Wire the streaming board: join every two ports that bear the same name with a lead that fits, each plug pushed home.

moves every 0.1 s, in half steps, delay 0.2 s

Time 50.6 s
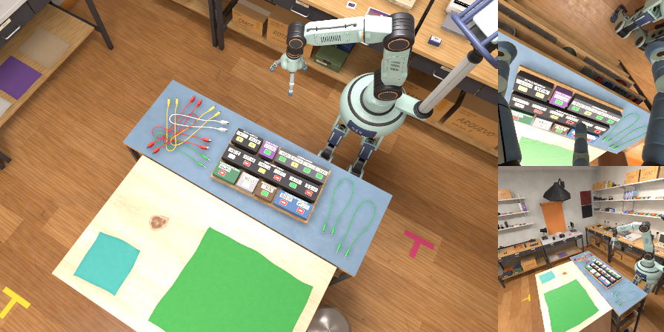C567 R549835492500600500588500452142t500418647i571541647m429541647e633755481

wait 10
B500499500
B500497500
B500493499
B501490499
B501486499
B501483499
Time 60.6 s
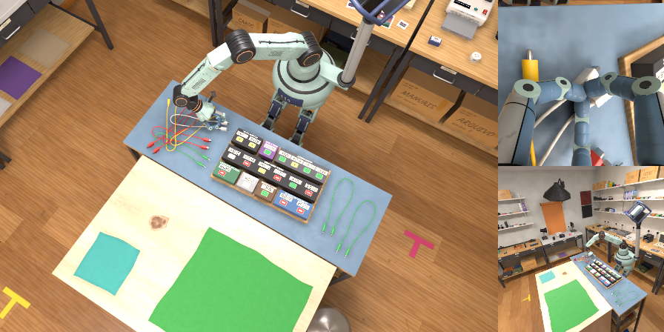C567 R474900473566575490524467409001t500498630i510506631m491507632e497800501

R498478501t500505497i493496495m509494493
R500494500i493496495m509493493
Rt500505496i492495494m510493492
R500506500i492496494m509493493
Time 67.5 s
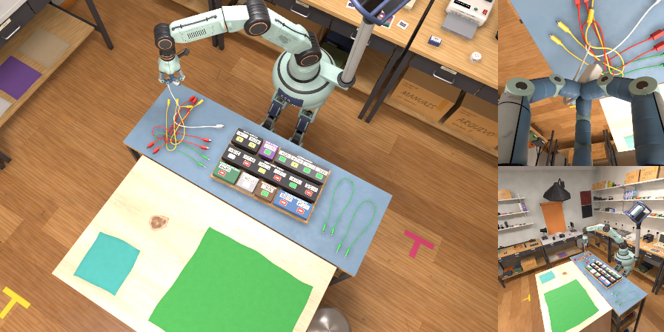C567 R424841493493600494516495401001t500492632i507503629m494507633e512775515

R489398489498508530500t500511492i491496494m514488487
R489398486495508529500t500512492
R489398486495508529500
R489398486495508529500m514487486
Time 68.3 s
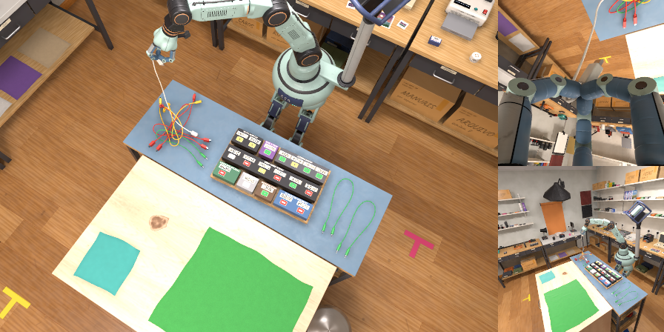C567 R418796487451587493506495400000t500493633i507503629m495508634e528764516

R489400486489510529500
R492398486488512530500
R490402485487514528500
R493420488487514525500
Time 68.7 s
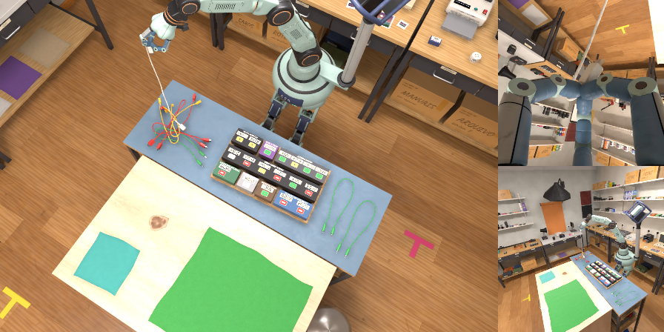C567 R415774484433574492500488401000t500493633i507503629m495508634e531763515

R497448492489512519500
R502472496493508511500
hold
hold
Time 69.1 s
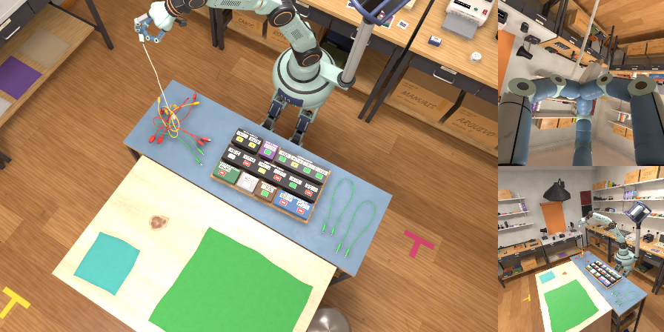C567 R413757482421561493493479403000t500493633i507503629m495508634e532763514

hold
hold
hold
hold
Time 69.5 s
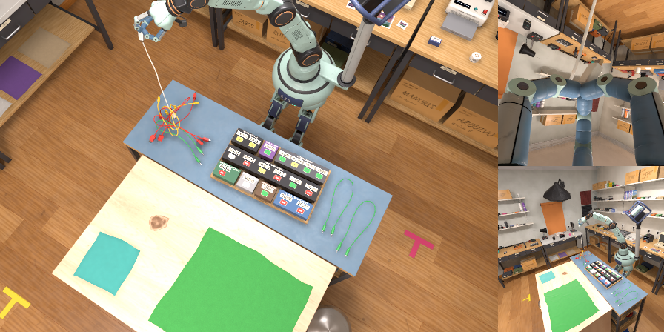C567 R413755482420559493491477403000t500493633i507503629m495508634e532763514

hold
hold
hold
hold
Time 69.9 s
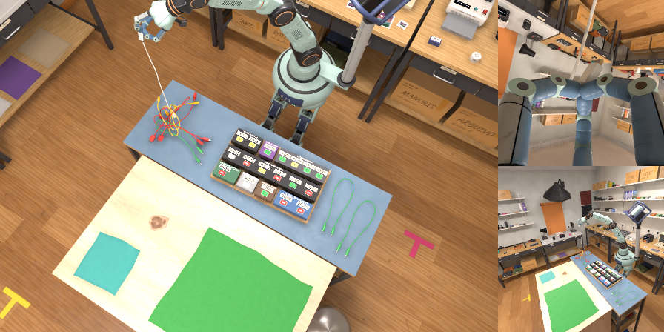C567 R413755482420559493492477403000t500493633i507503629m495508634e532763514

hold
hold
hold
hold
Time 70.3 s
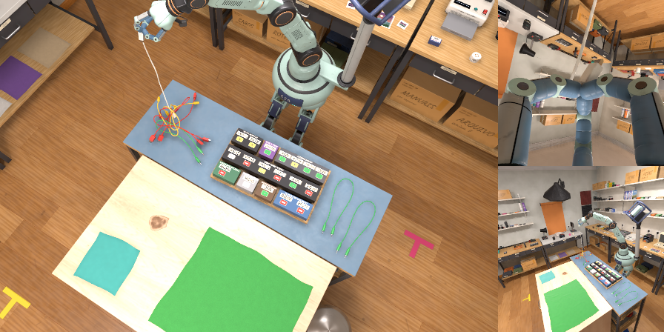C567 R413755482420559493492477403000t500493633i507503629m495508634e532763514

hold
hold
R499608498509502475500
R500680497513502462500
R507528487501498494500
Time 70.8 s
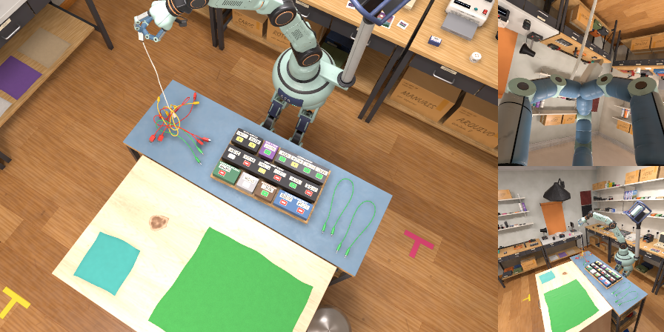C567 R413757482421560493491478403000t500493633i507503629m495508634e532763514

R521346478488494530500
R525438486497496510500
R510602490508498478500
R501514482500496497500
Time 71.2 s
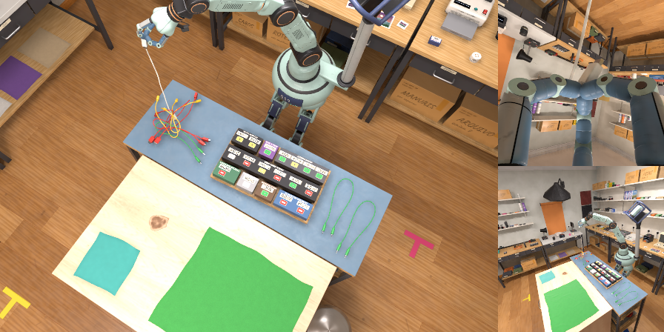C567 R416757479421561492493478403000t500493633i507503629m495508634e534762514

R514352476486494531500
R525440486496496511500
R514600492508498478500
R504514482500496497500
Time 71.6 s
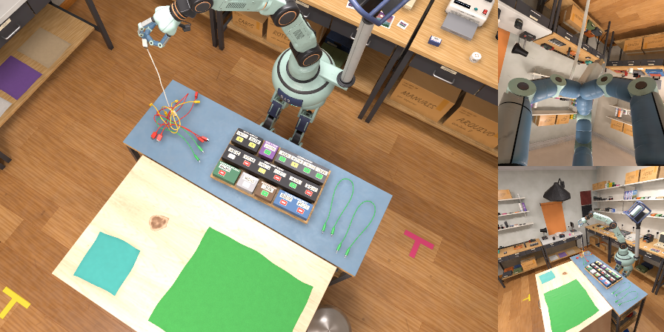C567 R419752475419558489496476403000t500493633i507503629m495508634e535762513

R514332476484494535500
R525332486484494535500
R512434496
hold
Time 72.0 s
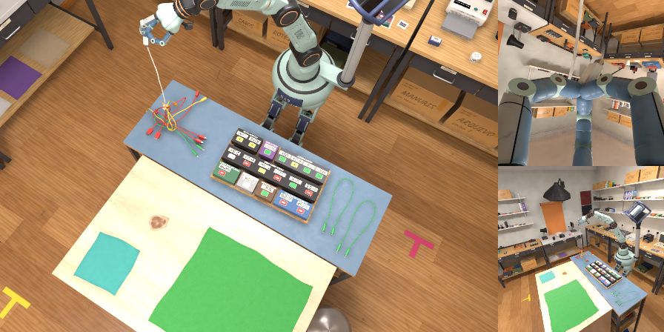C567 R421743471416553485501473404000t500493633i507503629m495508634e536761513

Rt500509494i494497496m511489490
hold
R504498502
R501498502
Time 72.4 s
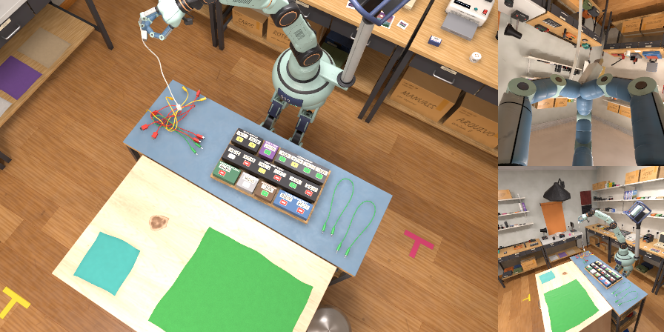C567 R421741471415551483502472404000t500493633i507503630m495508634e535762513

R501498502
hold
hold
hold
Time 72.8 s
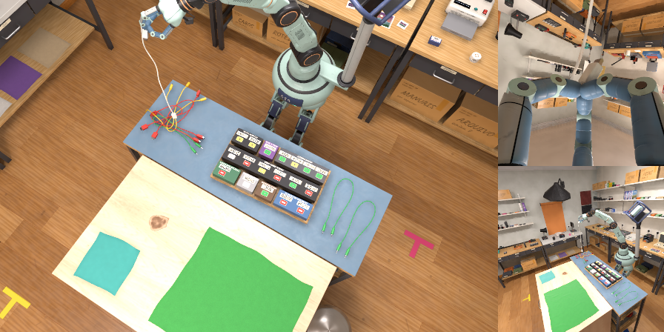C567 R422740471415551483502472404000t500493633i507503630m495508634e536762513

hold
hold
hold
hold
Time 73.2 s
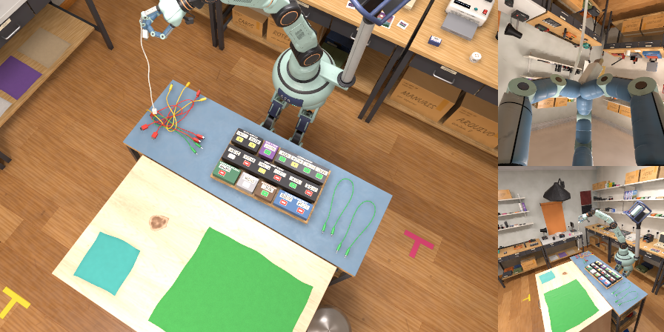C567 R422740471415550483502472404000t500493633i507503630m495508634e536762513

hold
hold
hold
hold
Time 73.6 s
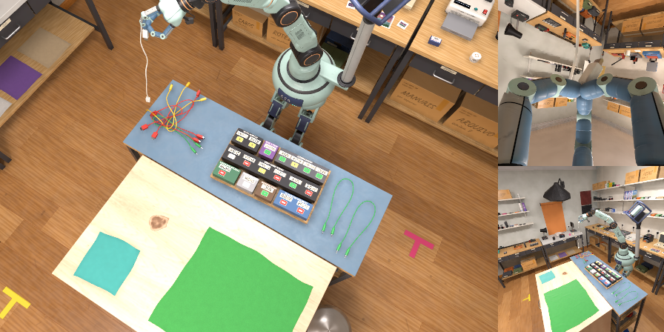C567 R422740471415550483502472404000t500493633i507503630m495508634e536762513

hold
hold
hold
hold
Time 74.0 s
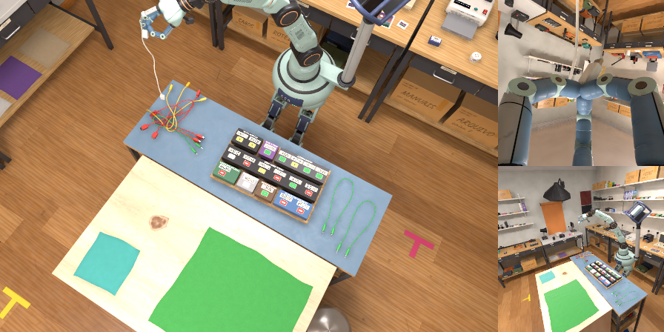C567 R422740471415550483502472404000t500493633i507503630m495508634e536762513

hold
hold
hold
hold
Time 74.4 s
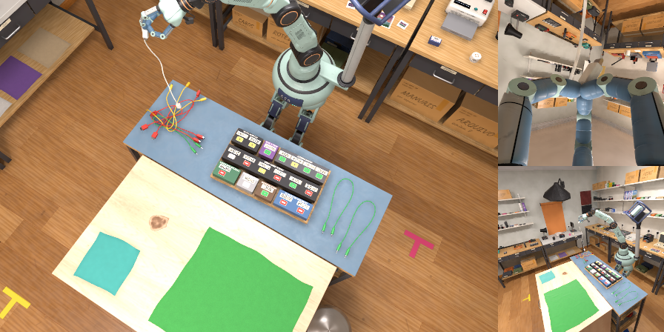C567 R422740471415550483502472404000t500493633i507503630m495508634e536762513

hold
hold
hold
hold
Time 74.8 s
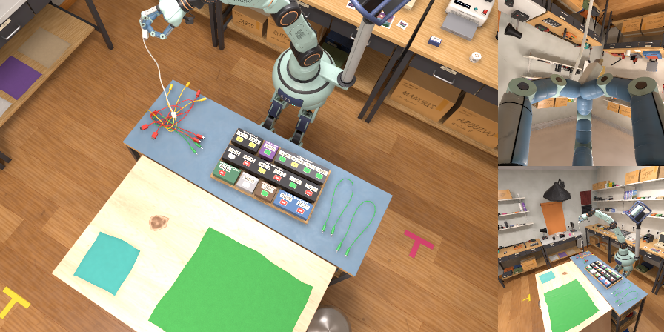C567 R422740471415550483502472404000t500493633i507503630m495508634e536762513

hold
hold
hold
hold
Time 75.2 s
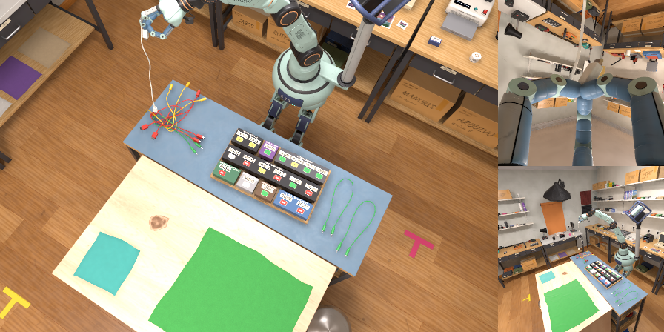C567 R422740471415550483502472404000t500493633i507503630m495508634e536762513

hold
hold
hold
hold
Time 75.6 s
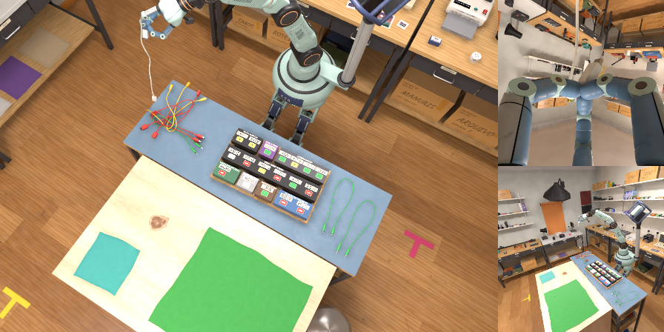C567 R422740471415550483502472404000t500493633i507503630m495508634e536762513

hold
hold
hold
hold
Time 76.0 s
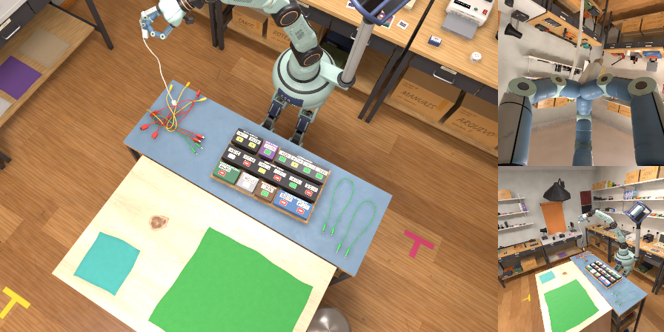C567 R422740471415550483502472404000t500493633i507503630m495508634e536762513

hold
hold
hold
hold
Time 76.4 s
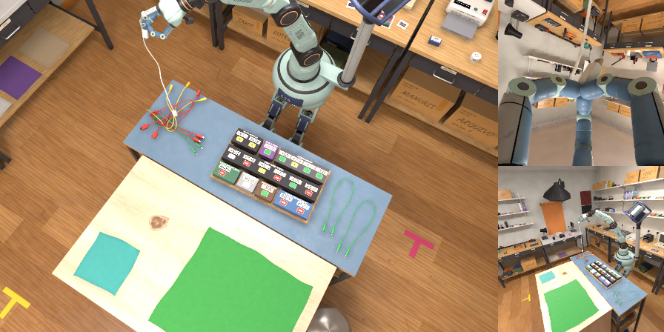C567 R422740471415550483502472404000t500493633i507503630m495508634e536762513

hold
hold
hold
hold
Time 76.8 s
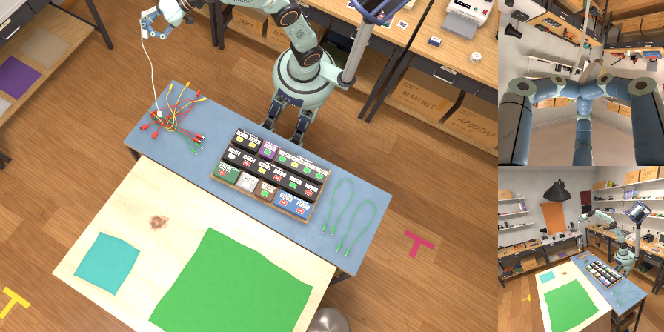C567 R422740471415550483502472404000t500493633i507503630m495508634e536762513

R506500501
R524504501500500497500
R548506503502498493500
R568510505504498492500i493497495m512488489
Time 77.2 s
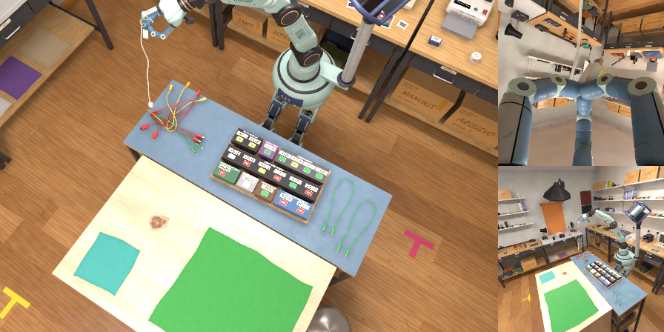C567 R423740471415551483502472404000t500493633i507503630m495508634e536761513

R578516505503498490500t500510492i492496494m513488487
R581520503501498489500t500512492i491495493m514487486
R581524500502498486500t500512491i490495492m515487485
R580530498502498486500
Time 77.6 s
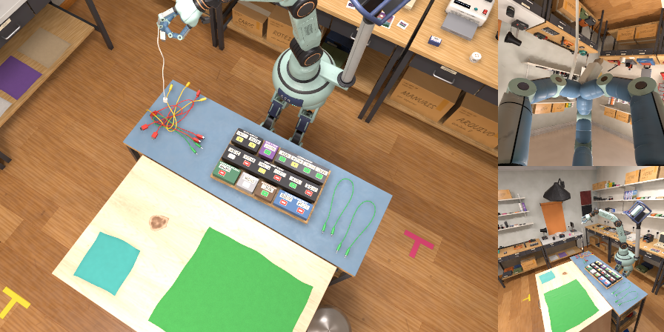C567 R435743472418555483502474404000t500493633i507503630m495508634e550756518

R582538494502496486500
R582546491503496485500
R580552488502498483500
R575562482504498482500
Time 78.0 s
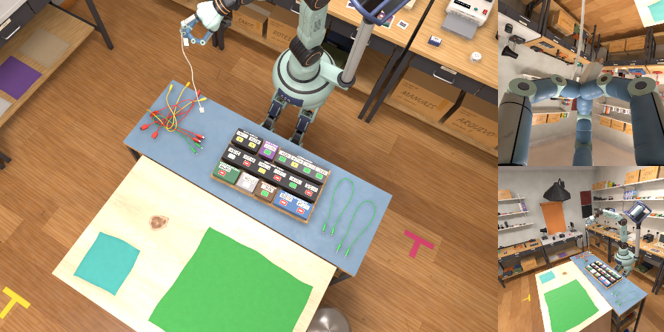C567 R455751472424563482501474403000t500493633i507503630m495508634e564753524

R570570476505498481500
R558580470510500480500
R543588467512502480500
R526594459512502480500
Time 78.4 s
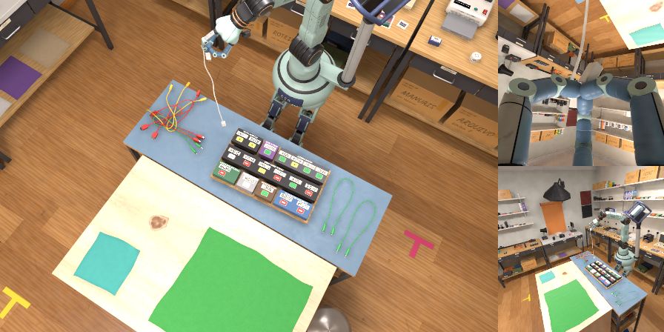C567 R471765468433572484499478403000t500493633i507503630m495508634e572752531

R517596454514502482500
R517592444516502485500
R520584438516502488500t500509494i494497496m511489490
R526578429514502492500
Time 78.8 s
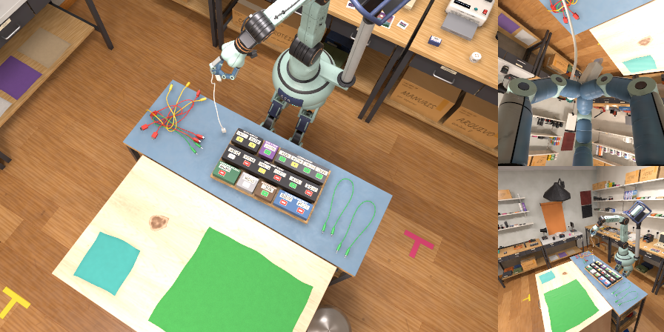C567 R477786459443582493495488401000t500493633i507503630m495508634e568752529

R531572423511500494500
R533566418510498497500
R533562416510498500500m511488489
R531562417510500500500
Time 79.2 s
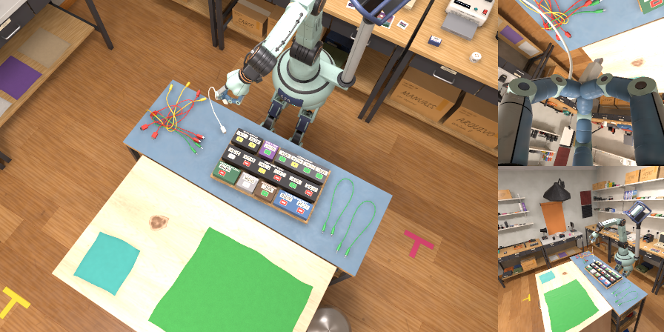C567 R483802443447585502494499400000t500493633i507503630m495508634e560754518

R532564421508500501500
R532570424508500504500
R530574425509502505500
R527582431511504507500
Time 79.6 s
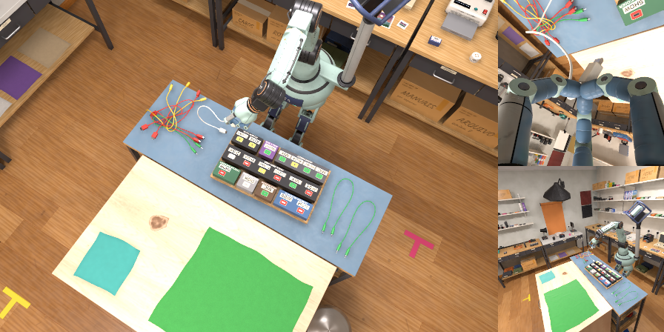C567 R490816426447584509494506400000t500493633i507503630m495508634e555759503

R526586436511504507500
R526588442511504507500
R524592446511504507500
R521594448509502508500
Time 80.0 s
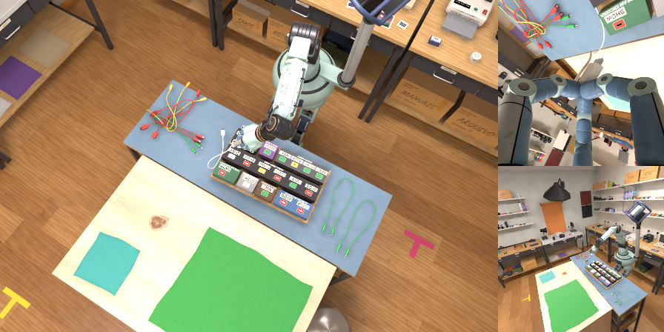C567 R495833412443580517490514402000t500493633i507503630m495508634e553769485

R519596450509502508500
R519596452509502508500
R518596455506502508500
R518598461505500506500
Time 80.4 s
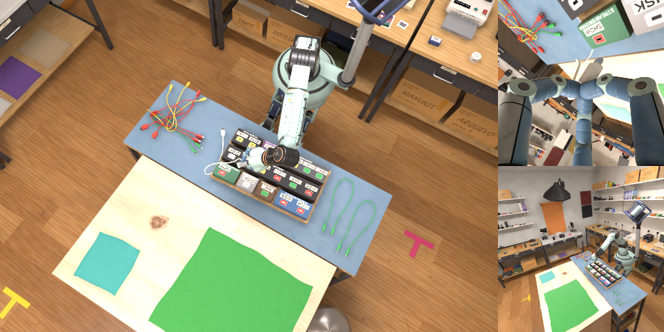C567 R500854401439575525486521403000t500493633i507503630m495508634e553783469

R516598465505498503500t500510492i492496494m513488487
R510576474504498502500t500511491i491495493m514487486
R506552482503498500500t500510492i492496494m513488487
R504526492t500509493i493497495m511488489
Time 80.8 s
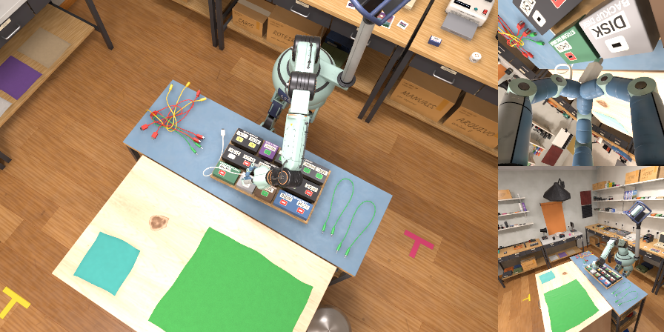C567 R503874392436571529485525404000t500493633i507503630m495508634e555800456

hold
R500500500
hold
hold
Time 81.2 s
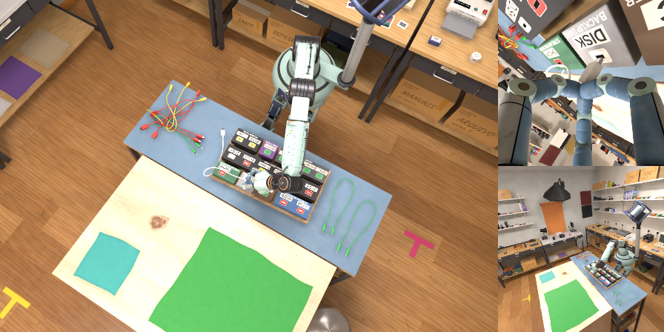C567 R504879390436571529486526405000t500493633i507503630m495508634e555806453

hold
R497500500
R496502498
hold
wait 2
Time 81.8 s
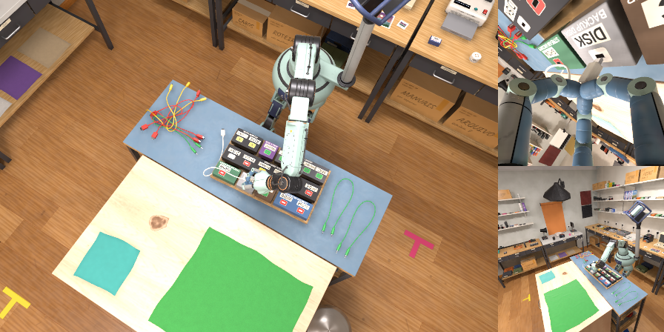C567 R503879390436571529486526405000t500493633i507503630m495508634e555806453

R501498502499500498500
R502496506495500494500
R505494509490500490500
R505494509489500489500
R502498506
